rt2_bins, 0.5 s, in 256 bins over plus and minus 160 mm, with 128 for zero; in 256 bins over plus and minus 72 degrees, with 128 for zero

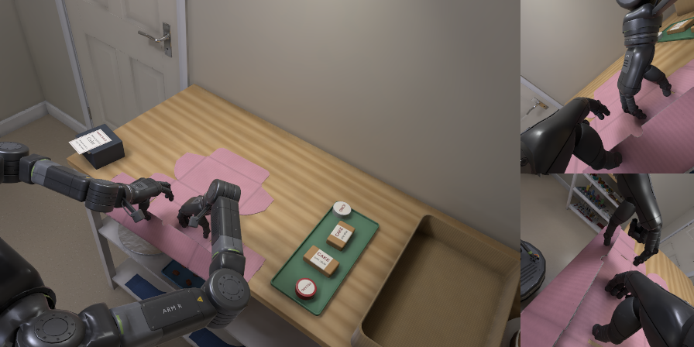R 521 -57 880, 2 -8 -100, -3 100 -8, 63, tips 15 8 124, 21 87 125, 4 87 125, -12 86 122, -28 88 109. L 482 55 930, 26 -2 -97, -97 4 -26, 70, tips 14 -7 125, 24 -91 126, 7 -92 125, -10 -40 66, -21 -39 60. Base. Camera -51 -589 1893, 62 36 -70, 58 -81 9

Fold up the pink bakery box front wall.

0 129 128 134 128 128 129 78 128 128 128 128 127 129 128 128 128 128 128 128 128 128 128 92 128 142 129 149 91 63 129 132 127 128 128 128 128 128 128 128 128 128 128 128 128 128 128 128
